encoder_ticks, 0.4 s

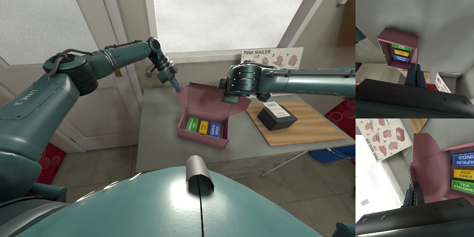R joints 100 37 -101 119 43 -85 6, 534 -136 256, 78 -12 -62, -61 10 -79, 2. L joints 90 18 -95 46 126 -77 -75, 603 70 188, -10 -55 -83, 99 -15 -2, 2. Torso joints 428. Base. Head 7 49. Camera 107 10 533, 66 9 -75, 13 -99 0
3186,2471,900,3402,2532,1083,2121,2,3066,2256,971,2576,3484,1170,1189,2,428,0,0,2048,2133,2601

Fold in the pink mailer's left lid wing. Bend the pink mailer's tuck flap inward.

3140,2455,806,3468,2252,1014,2245,0,3066,2252,971,2567,3487,1164,1193,0,428,0,0,2048,2134,2601
